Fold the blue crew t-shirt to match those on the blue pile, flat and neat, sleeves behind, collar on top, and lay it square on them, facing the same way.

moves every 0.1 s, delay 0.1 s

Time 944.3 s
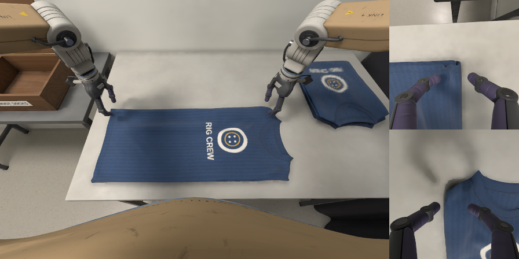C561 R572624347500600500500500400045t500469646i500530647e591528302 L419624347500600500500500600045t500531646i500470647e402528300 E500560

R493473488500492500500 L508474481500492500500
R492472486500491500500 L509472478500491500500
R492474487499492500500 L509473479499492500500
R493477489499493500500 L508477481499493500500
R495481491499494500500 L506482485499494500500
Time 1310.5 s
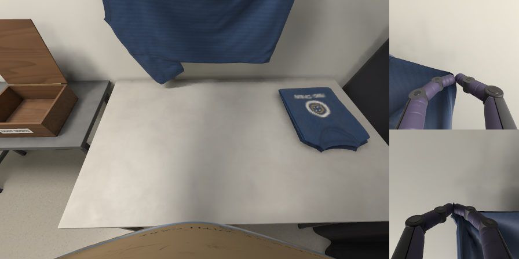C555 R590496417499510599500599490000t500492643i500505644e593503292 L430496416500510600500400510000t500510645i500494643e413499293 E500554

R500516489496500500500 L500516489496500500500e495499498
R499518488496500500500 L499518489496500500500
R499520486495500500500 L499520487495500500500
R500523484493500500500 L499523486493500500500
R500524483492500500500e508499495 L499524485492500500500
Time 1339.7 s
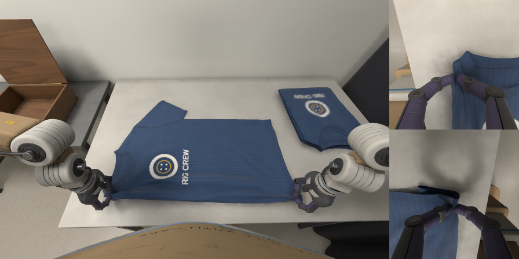C555 R585642280500600500501500400001t500491644i500508643e629543273 L428641283500600500499500600001t500511644i500493643e383543288 E500554

L500502495
hold
hold
R499499498
hold
hold
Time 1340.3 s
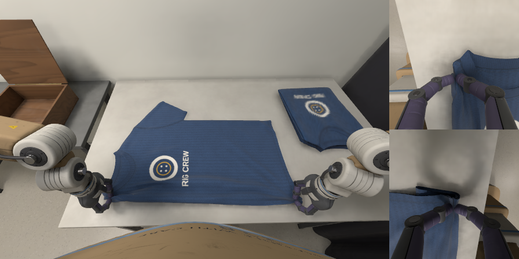C555 R585643279500600500501500400001t500491644i500508643e630544272 L428643281500600500499500600001t500511644i500493643e383545287 E500554

hold
R500498500 L500499500
hold
R500499500 L500499500
hold
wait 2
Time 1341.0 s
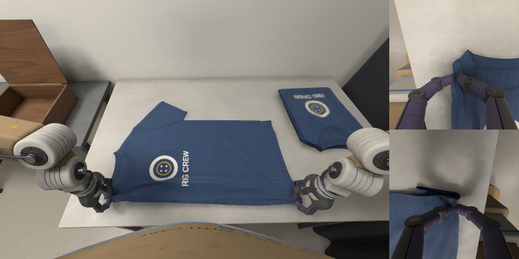C555 R585643279500600500501500400001t500491644i500508643e630544272 L428643281500600500499500600001t500511644i500493643e383545287 E500554

R500498499t500523486i500468479 L500498499t500477486i500531480
R500497499t500510494i500484492 L500497499t500489494i500515492
R499497499t500494500i500505501 L500497498t500505501i500494502
R499497498t500488502i500513503 L500497498t500510502i500486504
Rt500488502i500515503 Lt500511502i500484504
Ri500511502 Li500489502
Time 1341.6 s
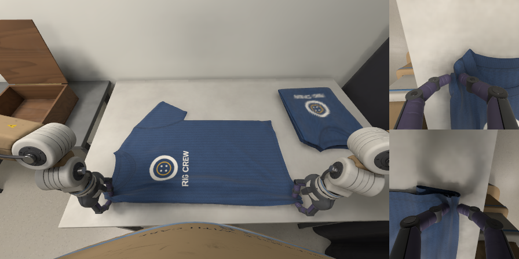C555 R585643279500600500501500400017t500482645i500515645e630544272 L428642281500600500499500600016t500518646i500485646e383545287 E500554

Rt500498501i500504501 Lt500502500i500496500
Rt500501500
Ri500499500 Li500501500
hold
R500498500t500494500i500505500 Lt500506500i500494500
R500496500t500491500i500509500 L499496500t500509500i500491500
R500493500 L499493500
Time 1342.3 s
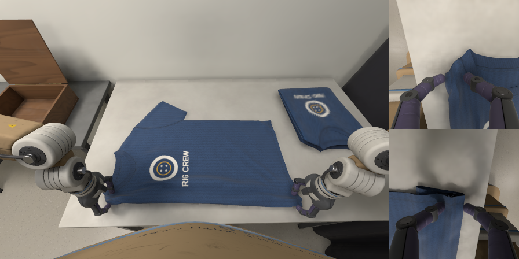C555 R585642279500600500501500400033t500475646i500524647e630544272 L428642281500600500499500600033t500525646i500476647e383545287 E500554

R500491500 L500491500
R500489500 L500490500
R499489500 L500489500
R499489502 L500489501
R499489506 L500489505
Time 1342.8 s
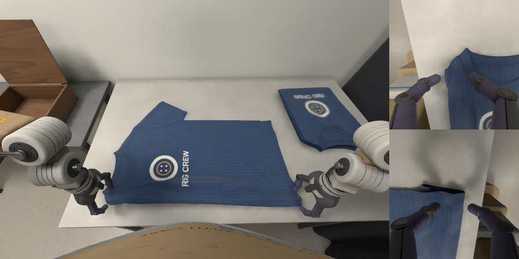C555 R585638279500600501500501400045t500469646i500530647e630541271 L428638282500600500499500600045t500531646i500470647e382542287 E500554

R500488510 L500488510
R499487517 L500487517
R498487523 L500488522
R498487526 L500487525
R499488528 L500488526
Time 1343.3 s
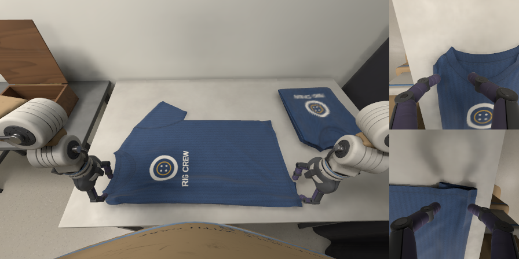C555 R584633287500600500501500400045t500469646i500531647e629538274 L428632289500600500499500600045t500531646i500470647e382537288 E500554

R499491535 L500491531
R498494542e485492520 L500495537
R498496547 L500496541e512495509
R498496549 L500497542e516494511
R498496549 L500497541
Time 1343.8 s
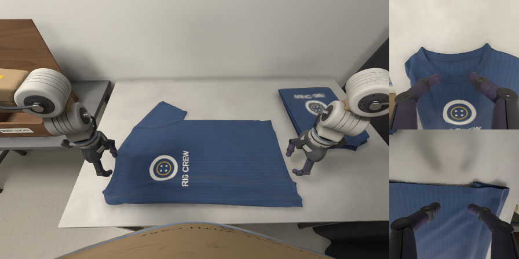C555 R584629309500600500501500400045t500469646i500531647e623533281 L429628309500600500499500600045t500531646i500470647e385533290 E500554

R499497546 L500497539
R499498539 L500498534
R498499533 L500499529
R498501526 L501501523
R499502521 L501502519
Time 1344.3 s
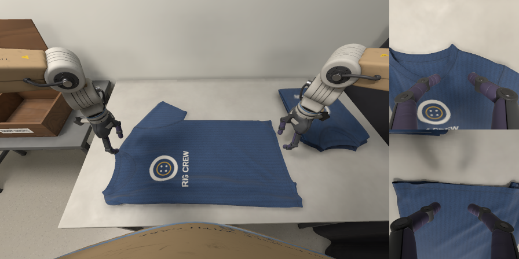C555 R583628330500600499501499400045t500469646i500531647e611533291 L429628326500600499499501600045t500531646i500470647e394532295 E500554

R500502518 L500502516
R500501516 L500502514
R499501515 L500502513
R499501513 L500501512
R499500507 L500500507
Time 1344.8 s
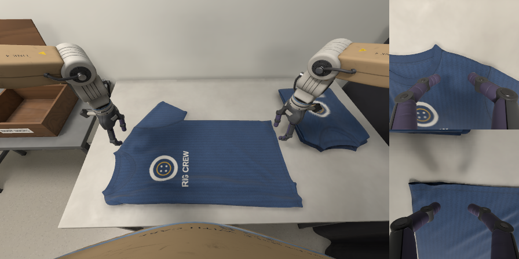C555 R583630340500600500501500400045t500469646i500531647e603535296 L429630336500600500499500600045t500531646i500470647e400533298 E500554

hold
hold
hold
hold
hold
R500506501 L501506502
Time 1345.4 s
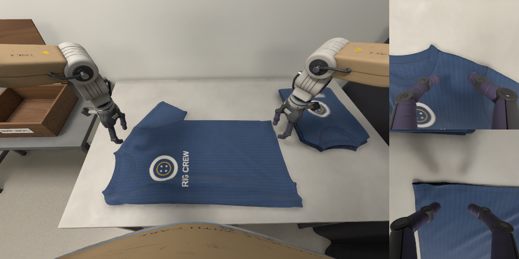C555 R583630342500600500501500400045t500469646i500531647e601535297 L429630338500600500499500600045t500531646i500470647e402534299 E500554

R500513503 L502513505
R500517504 L502517507
R500516505 L501516507
R500516504 L501516506
R500515504 L502515506
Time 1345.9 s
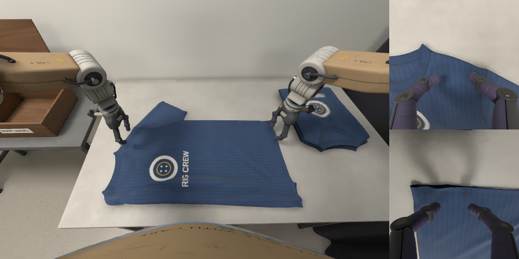C555 R583637345500600500501500400045t500469646i500531647e597540299 L430637341500600500499500600045t500531646i500470647e406539300 E500554

R500511501 L501511503
R500508499 L501508500
R500506498 L500506499
R500505498 L500506498
R499505498 L499505498
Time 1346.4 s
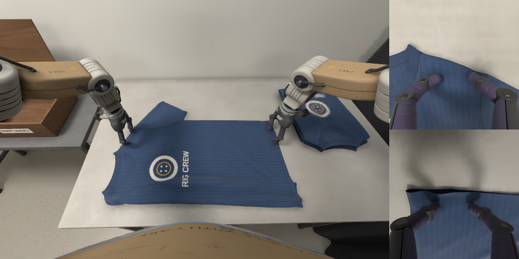C555 R583643346500600500501500400045t500469646i500531647e593545299 L431643343500600500499500600045t500531646i500470647e410543301 E500554

R499505498 L499504498
L500503498
R500501498
hold
hold
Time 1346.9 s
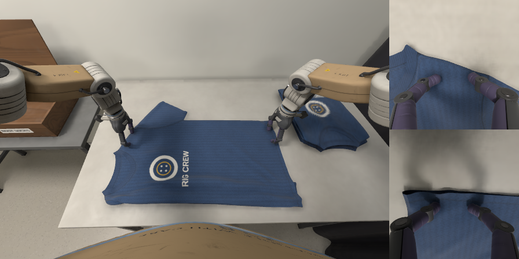C555 R583646347500600500501500400045t500469646i500530646e592547300 L430645344500600500499500600045t500531646i500470646e411545302 E500554

Rt500505500i500496500 Lt500495500i500504500
hold
Rt500505500i500496500 Lt500495500
Rt500503500i500496501 Lt500497500i500504501
Rt500506499i500493499
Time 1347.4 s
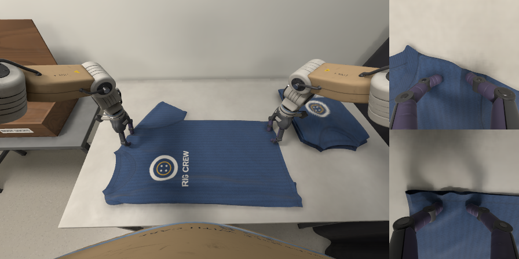C555 R583646347500600500501500400038t500473646i500528646e591547300 L431645344500600500499500600038t500527646i500472646e411545302 E500554

Rt500518494i500475492 Lt500499500i500500501
Rt500527488i500462482 Lt500488497i500516496
Rt500519493i500474489 Lt500478492i500531488
Rt500507499i500491498 L499501498t500475490i500535484
Rt500508498i500489497 Lt500479490i500529485
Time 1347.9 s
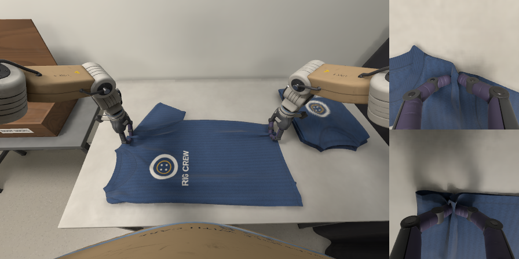C555 R583646346500600500501500400001t500490641i500508641e591547300 L431646343500600500499500600001t500510641i500493640e411545301 E500554

Rt500510497i500486495 Lt500482492i500523488
Rt500508498i500489497 Lt500484493i500520490
Rt500505499i500494499 Lt500487495i500517493
Rt500503500i500497500 Lt500490496i500513495
Rt500502500i500499500 Lt500494498i500508498
Rt500500501i500501501 Lt500496500i500503500
Rt500504499i500495499 Lt500493498i500508498
Rt500514493i500480490 Lt500483492i500522489
Rt500524486i500467479 Lt500474484i500534477
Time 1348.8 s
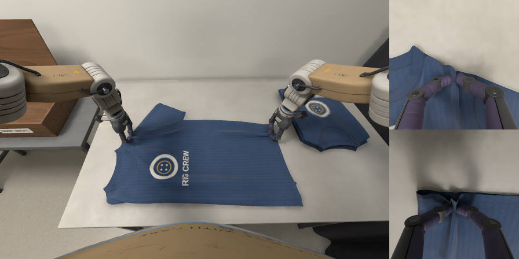C555 R583646347500600501501501400002t500491644i500509644e592547300 L431646343500600500499500600001t500510644i500492643e411545301 E500554

Rt500527483i500464474
Ri500464475 Lt500474484
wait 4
R500497497 L499497497
R500494496 L499494496
R500491495 L499492496
R500490495 L499490496
R501489495 L499489496
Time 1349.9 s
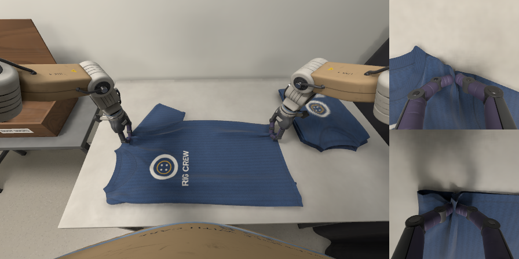C555 R583645346500600501501501400000t500492644i500508644e594545299 L430645343500600500500500600000t500509644i500492643e410544301 E500554

R501488494 L499488494
R501485491 L499486491
R501483488 L499483489
R501481485 L499481486
R501481483 L499480484
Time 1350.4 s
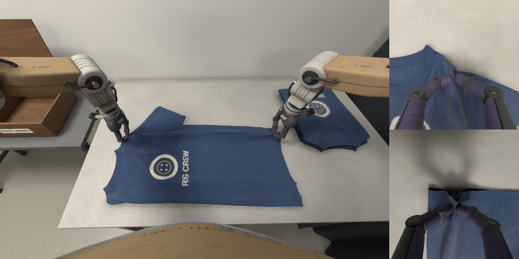C555 R584639343500600501501501400000t500492644i500508644e600540297 L430639340500600500499500600000t500509644i500492643e404539300 E500554

R501480483 L499480483
R501480483 L499481484e491486497
R501481484 L499482486
R501482485 L499482486
R501484486e506487495 L499483486
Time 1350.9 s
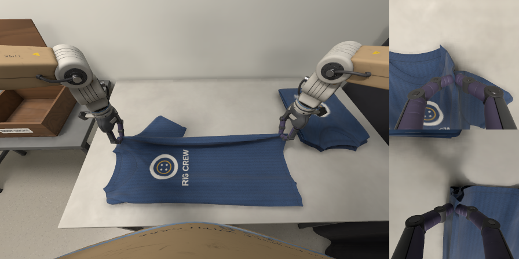C555 R584629336500600501501501400000t500492644i500508644e609534293 L430629333500600501499499600000t500509644i500492643e397532297 E500554

R501484487e506488496 L499484487
R501486488 L499486488
R501489490 L499488491
R500493494 L499493494
R500496497
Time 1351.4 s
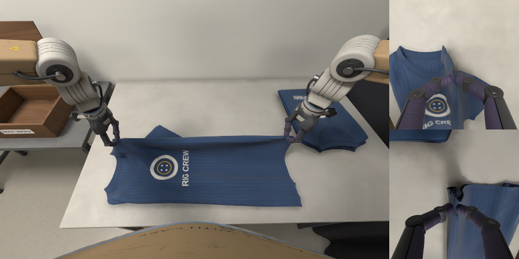C555 R585623329500600501501501400000t500492644i500508644e614530289 L429622326500600501499499600000t500509644i500492643e393528294 E500554

hold
hold
hold
hold
hold
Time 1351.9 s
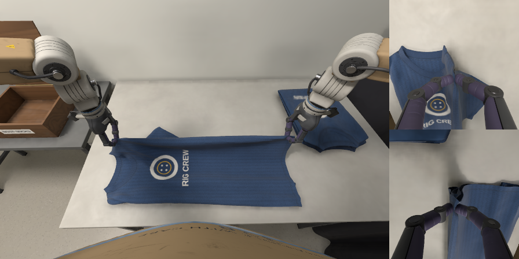C555 R585622329500600500501500400000t500492644i500508644e614530289 L429622326500600500499500600000t500509644i500492643e393528294 E500554

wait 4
R500492496e499493500 L500493495
R500486493e501487498 L500487493
R500482490e501486497 L499482491
R500480489 L500481491
R501479489 L500480490e498486496
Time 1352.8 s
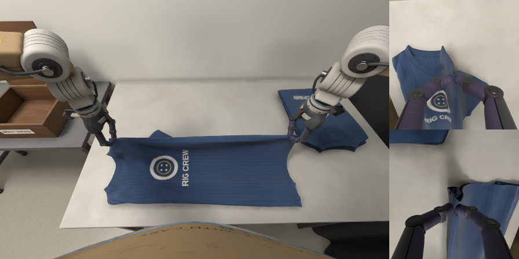C555 R585618326500600501501501400000t500492644i500508644e615526287 L429618324500600501499499600000t500509644i500492643e391525293 E500554

R500478489e502483495 L500479489e499481495
R500476488e501480494 L499478489e498481494
R501475487e501480493 L499477488e499480493
R501475483499500500500e502481491 L499476485499500500500e498480492
R500476480498500500500e503484490 L499478482498500500500e497483492
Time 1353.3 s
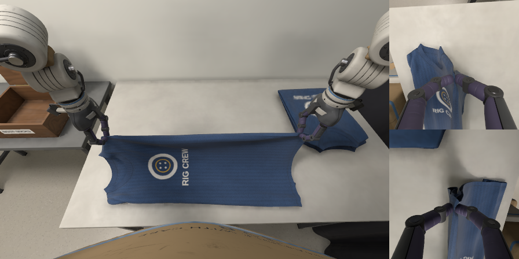C555 R585605320500600501501501400000t500492644i500508644e618517283 L429606318500600501499499600000t500509644i500492643e389516289 E500554

R500477478e502482489 L500478479
R500478476498500500500e503483487 L500479477498500500500e497484490
R500478474497500500500e504486488 L500479476497500500500e498481489
R500479474497500500500e503487488 L500480476497500500500e498484489
R500483475496500500500e502486488 L500484476496500500500
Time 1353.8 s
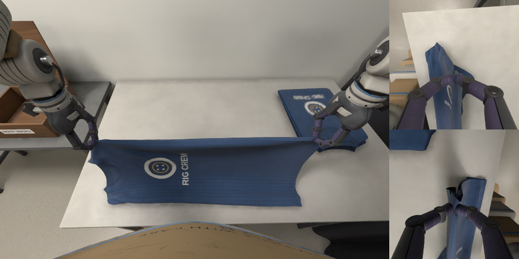C555 R585594309500600498501498400000t500492644i500508644e622508275 L429596308500600498499502600000t500509644i500492643e386506283 E500554

R500487475496500500500e502490490 L500488476496500500500
R500488476496500500500e503494491 L500490477496500500500
R500489477496500500500e502495492 L500490478496500500500
R500491479496500500500e501493492 L500492480496500500500
R500492480496500500500e500491492 L500493481496500500500
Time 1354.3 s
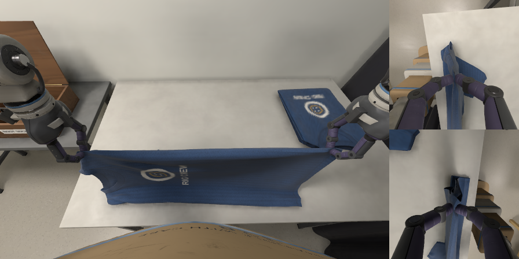C555 R585587296500600492501492400000t500492644i500508644e624503268 L429589295500600492499508600000t500509644i500492643e383502278 E500554

R500494483497500500500e500493493 L500495484497500500500
R500496485497500500500 L500496486497500500500
R500497486 L500496488
R500497489498500500500 L499496489498500500500
R500497492
